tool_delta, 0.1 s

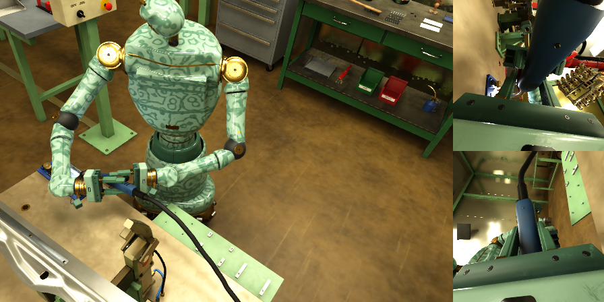R -266 988 781, 100 -4 7, 6 95 -31, 35. L -306 1003 811, -95 -10 -30, 0 -94 34, 43. Base. Camera 1824, 8 70 71, 99 -11 0

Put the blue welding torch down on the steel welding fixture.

R501499501501500499465 L502500498500500500494 B500500500
